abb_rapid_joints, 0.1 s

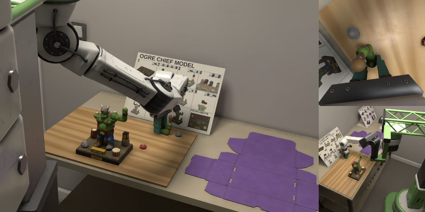R joints 70 54 -77 58 -127 82 115, 790 -309 864, -1 0 -100, -80 60 1, 30. Torso joints 572. Base. Camera -626 -253 1651, 90 -3 -43, 0 -100 7
MoveAbsJ [69.6,54.0,-77.2,58.4,-127.3,81.6,114.5], vmax, fine, tool0;
g_MoveTo 29.5;
Set_torso [572.2];
Set_base [0.0,0.0,0.0];

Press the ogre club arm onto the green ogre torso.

MoveAbsJ [69.6,54.1,-77.2,58.5,-127.3,81.6,114.5], vmax, fine, tool0;
g_MoveTo 26.7;
Set_base [0.1,-0.2,0.0];
